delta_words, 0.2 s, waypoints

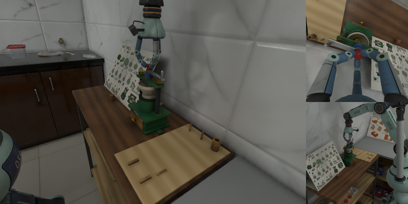R -5 136 573, -1 100 1, -40 -1 91, 15, tips 0 -12 146, 15 9 146, -14 9 146. Base. Camera 394, 2 45 89, 100 -4 0

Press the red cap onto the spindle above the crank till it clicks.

R down 5 tipright 1 close 15t500516491i476487484m524489485 B500500500
